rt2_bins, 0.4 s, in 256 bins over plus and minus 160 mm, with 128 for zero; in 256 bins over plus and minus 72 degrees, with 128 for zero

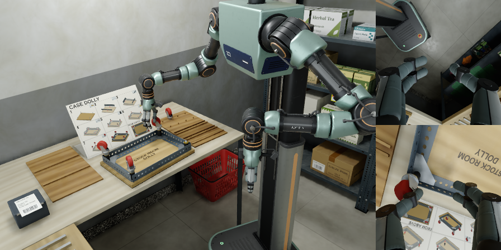R 401 -438 136, 1 0 -100, 66 75 0, 52, tips 0 -36 146, 12 33 146, -12 33 146. L 236 314 216, 0 0 -100, 53 85 0, 39, tips 0 29 145, 12 -27 146, -12 -27 146. Base. Camera 693 1065 895, -28 -84 -46, -94 34 -6

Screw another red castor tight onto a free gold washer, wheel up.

0 96 102 127 128 128 168 152 128 128 128 128 128 128 128 128 128 128 127 128 128 128 128 177 128 128 128 128 128 128 128 128 128 128 128 128
